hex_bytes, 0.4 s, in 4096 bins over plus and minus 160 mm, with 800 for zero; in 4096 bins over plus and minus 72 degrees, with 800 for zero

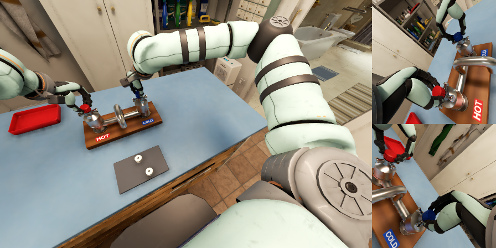R -155 320 383, 1 100 0, -68 0 73, 19, tips 13 23 104, 20 55 105, 5 54 105. L -313 321 294, 0 100 -1, -4 -1 -100, 19, tips 12 -23 104, 20 -55 105, 5 -56 104. Base. Camera 466, 7 79 61, 100 -8 0

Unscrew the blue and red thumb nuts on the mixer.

7F97FD7F48047FE2E8F308008008008008008008008008008037FC8068008042DAF1C800800800800800800800800800800800800
